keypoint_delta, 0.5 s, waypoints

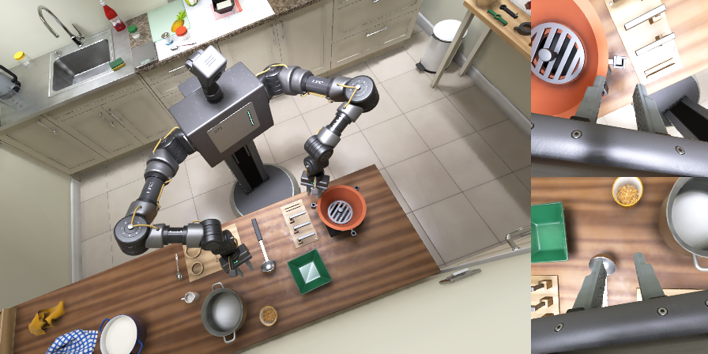R -281 1111 115, 21 91 -37, -86 -1 -51, 36. L 10 1147 434, -7 96 -25, -95 1 33, 36. Base. Camera 1348, -16 89 42, 98 18 0

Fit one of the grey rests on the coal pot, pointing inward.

R500499501 L439542390477495553430498494
